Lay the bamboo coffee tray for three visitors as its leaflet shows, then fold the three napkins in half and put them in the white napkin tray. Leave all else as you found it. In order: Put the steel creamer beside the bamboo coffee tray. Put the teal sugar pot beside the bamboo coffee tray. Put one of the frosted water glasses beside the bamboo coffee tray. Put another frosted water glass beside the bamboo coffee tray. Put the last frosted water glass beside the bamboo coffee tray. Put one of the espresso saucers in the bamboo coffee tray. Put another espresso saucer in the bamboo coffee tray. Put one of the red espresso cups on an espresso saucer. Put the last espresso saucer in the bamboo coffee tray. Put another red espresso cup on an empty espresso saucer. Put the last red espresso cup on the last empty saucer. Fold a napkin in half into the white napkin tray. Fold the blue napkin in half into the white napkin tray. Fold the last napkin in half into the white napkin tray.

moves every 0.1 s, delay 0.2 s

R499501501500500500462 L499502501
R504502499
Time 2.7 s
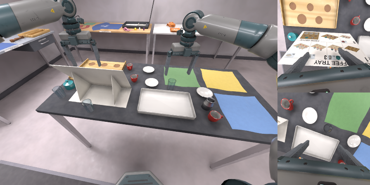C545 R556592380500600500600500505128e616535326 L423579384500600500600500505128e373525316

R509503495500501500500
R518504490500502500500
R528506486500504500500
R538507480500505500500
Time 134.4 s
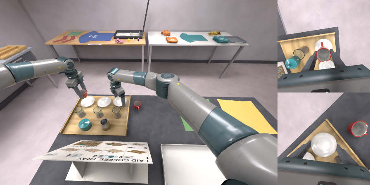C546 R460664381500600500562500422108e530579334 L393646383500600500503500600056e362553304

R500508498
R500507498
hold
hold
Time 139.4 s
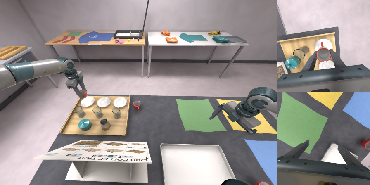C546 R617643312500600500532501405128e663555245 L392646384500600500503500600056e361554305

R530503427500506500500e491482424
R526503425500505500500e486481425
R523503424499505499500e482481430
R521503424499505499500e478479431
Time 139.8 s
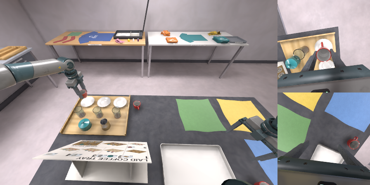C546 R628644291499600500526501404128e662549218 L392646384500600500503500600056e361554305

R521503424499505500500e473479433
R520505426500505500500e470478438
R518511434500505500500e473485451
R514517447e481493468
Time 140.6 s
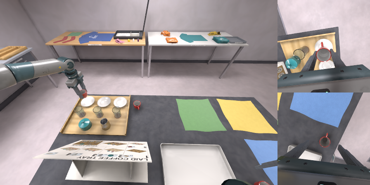C546 R640650252500600501518501402128e646538178 L392645385500600500503500600056e362554306

hold
hold
hold
hold
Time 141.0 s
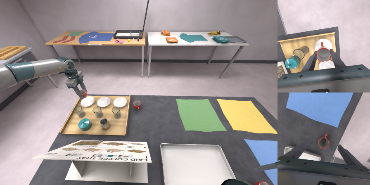C546 R640653251500600500518500402128e646539178 L392646384500600500503500600056e361554306

hold
hold
R499500500
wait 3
L499503499
L499507498
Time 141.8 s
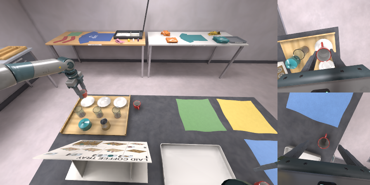C546 R640653252500600500518500402128e646539178 L392645384500600500503500600056e361554306

L500512498
L500515498
L500518498
L499521498
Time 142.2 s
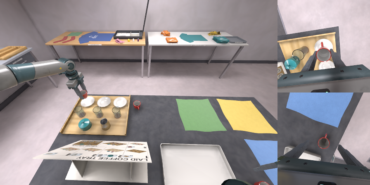C546 R640653252500600500518500402128e646539178 L392648384500600500503500600056e361555306

L499522498
L499522499
L499521498
L499520498
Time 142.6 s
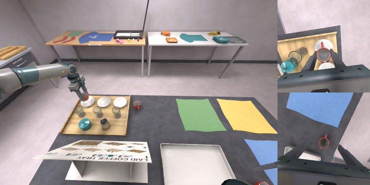C546 R640653252500600500518500402128e646539178 L392654384500600500503500600056e362558307

L499517499
L499514499
L499511498
L500508499
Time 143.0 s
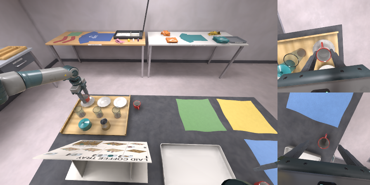C546 R640653252500600500518500402128e646539178 L392660384500600500503500600056e363561307

hold
L500503499
hold
hold
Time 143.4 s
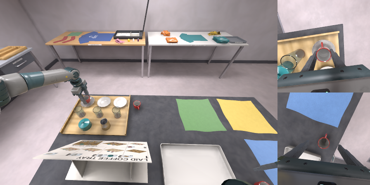C546 R640653252500600500518500402128e646539178 L392662384500600500503500600056e364563308

hold
L499501498
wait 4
L499501498
hold
hold
L499502498500500500528
hold
hold
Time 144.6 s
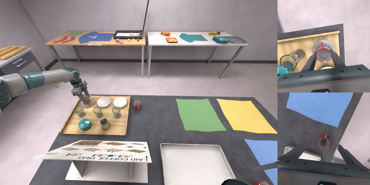C546 R640653252500600500518500402128e646539178 L392663384500600500503500600056e364563308

hold
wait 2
L499493499500500500495
L499485499
L499473499500499500496
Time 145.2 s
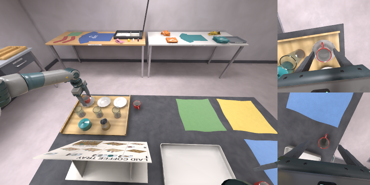C546 R640653252500600500518500402128e646539178 L392663384500600500503500600084e364564308

L499464499
L501453498500498500500e502475504
L504448498500496500500
L511451497500492500500
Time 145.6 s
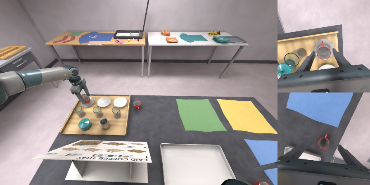C546 R640653252500600500518500402128e646539178 L392657384500600500503500600078e363560307

L519461497500487500500
L528475496500483500500
L534486496500480499500
L538494495500478499500
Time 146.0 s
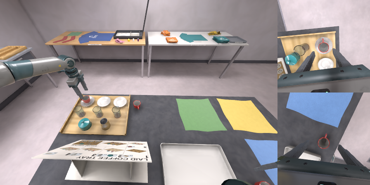C546 R640652252500600500518500402128e646538178 L395641384500600500496500600078e361551306

L540498495500477499500
L541499495500476500500
L542500495500476500500
L543500495500476500500
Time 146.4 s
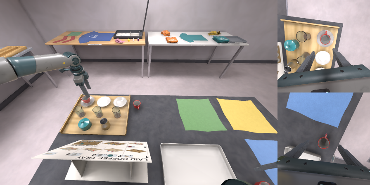C546 R640652252500600500518500402128e646538178 L406638383500600500473500596078e364549308

L542501495500476500500e529498523
L542501494500476499500e530496523
L542501494500476499500e530498522
L542502494500476499500e531501522
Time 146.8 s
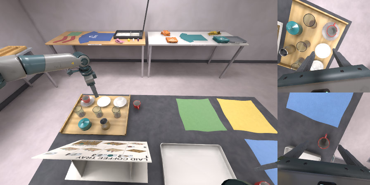C546 R640652252500600500518500402128e646538178 L419638382500600500450500586078e369548313

L542501494500477500500e533501522
L542501494500477500500
R499500499 L542501494500477500500
L542501494500476500500
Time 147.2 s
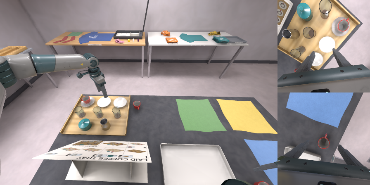C546 R640654252500600500518500402128e646539178 L433639380500600500429500571078e376548318

L541501494500476499500
L542502494500476499500
L542502494500476499500
L542502493500476500500
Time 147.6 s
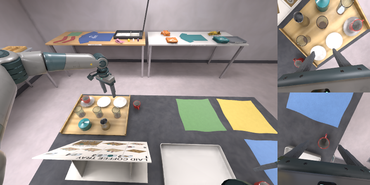C546 R640653252500600500518500402128e646539178 L446639379500600500414500551078e384547322

L541502493500477500500
L541502493500477500500
L541503494500477500500
L541503494500476500500e544503516
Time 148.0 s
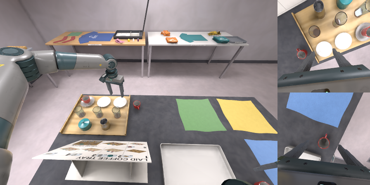C546 R640653252500600500518500402128e646539178 L459639377500600500404500527078e392547327

L542503493501476500500e544503515
L542502493501476500500e545503514
L541502493501476500500e543505512
L539503493500476499500e545505512
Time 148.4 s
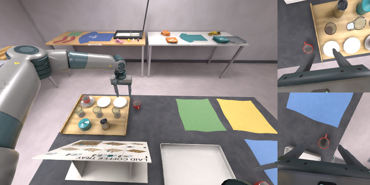C546 R640653252500600500518500402128e645539178 L472640376500600500400500502078e402547330

L537505494500477499500
L534509494500478499500
L529514495500480500500
L521522496500484500500
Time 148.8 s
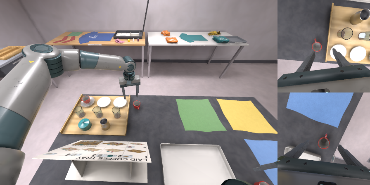C546 R640653252500600500518500402128e645539178 L485641374500600500403500476078e412547333

L513528497500488500500
L506528497501491500500
L502523498501494500500
L500514498
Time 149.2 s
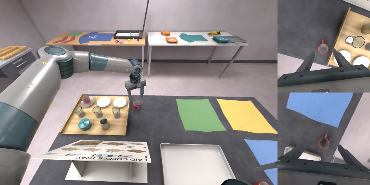C546 R640653252500600500518500402128e645539178 L493647373500600499409500458078e420550335

hold
hold
hold
hold
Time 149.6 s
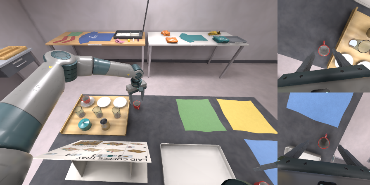C546 R640653252500600500518500402128e645539178 L494653373500600500412500453078e421554335

L498505500
L497511500
L496519501
L497523500
L497526500
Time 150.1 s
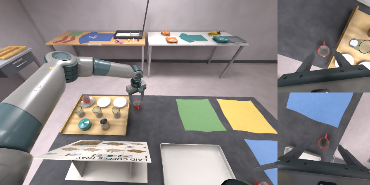C546 R640653252500600500518500402128e645539178 L494655373500600500412500453078e421555335

L498526499
L498522499
L498518498
L499511499
